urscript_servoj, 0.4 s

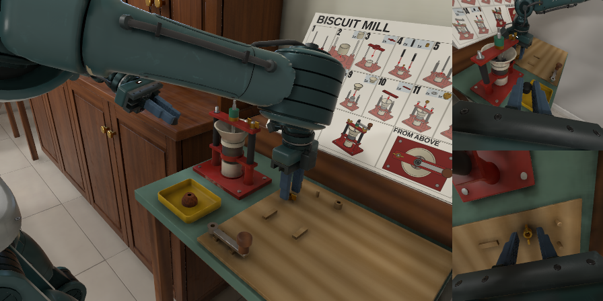R joints 71 41 -96 71 -99 69 -54, 526 -295 30, -1 -2 -100, 100 -6 -1, 34. L joints 47 42 -77 121 -130 26 6, 386 -39 179, 28 -86 -42, -95 -32 1, 17. Torso joints 460. Base. Camera -46 -604 466, 66 59 -47, 68 -73 3
servoj([1.2406, 0.7228, -1.6764, 1.2374, -1.7237, 1.2056, -0.9490]) # right
rq_move(176) # right
servoj([0.8200, 0.7410, -1.3393, 2.1080, -2.2748, 0.4569, 0.1072]) # left
rq_move(216) # left
set_torso([0.460])
set_base([0.000, 0.000, 0.0000])

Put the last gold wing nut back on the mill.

servoj([1.2280, 0.7148, -1.6783, 1.2218, -1.7273, 1.1903, -0.9537]) # right
rq_move(254) # left
set_base([0.000, 0.000, -0.0003])
